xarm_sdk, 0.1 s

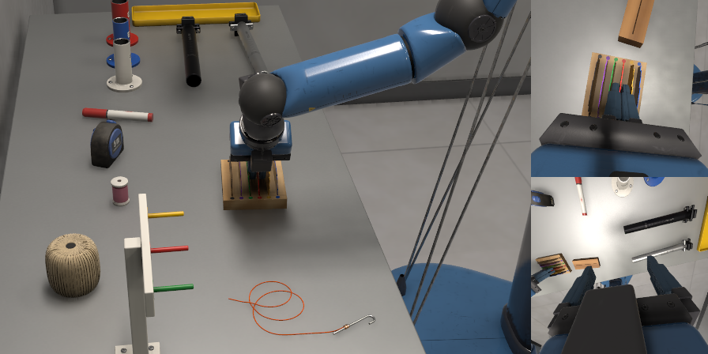R 612 -182 273, 0 0 -100, 0 -100 0, 94. L 518 168 44, 0 -50 -87, -100 -1 0, 5. Camera 603 1409 854, -7 -83 -55, -100 6 2
right.set_servo_cartesian([612.2, -182.0, 272.7, 180.0, 0.0, 0.0])
right.set_gripper_position(850)
left.set_servo_cartesian([518.1, 168.4, 43.6, 179.8, -30.1, -89.3])
left.set_gripper_position(45)

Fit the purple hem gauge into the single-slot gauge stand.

right.set_servo_cartesian([611.9, -182.1, 272.9, 180.0, 0.0, 0.0])
left.set_servo_cartesian([517.5, 169.1, 50.2, 179.8, -30.1, -89.4])
left.set_gripper_position(68)
